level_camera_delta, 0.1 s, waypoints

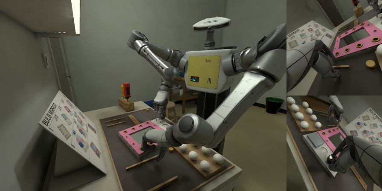R 97 351 715, -1 100 1, -56 1 -83, 18, tips 15 26 134, 17 74 136, 7 47 69, -11 45 61. L 17 378 432, -21 97 15, 79 26 -55, 27, tips 14 -21 134, 16 -81 135, 7 -47 81, -11 -43 71. Base. Camera 426, -1 29 96, 100 5 0

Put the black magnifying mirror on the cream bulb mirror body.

R514520450499486500485t500512497i502487496m500500500r500501499 L500499501500499500500t500500500i500499500m499500500r500500501 B500500500
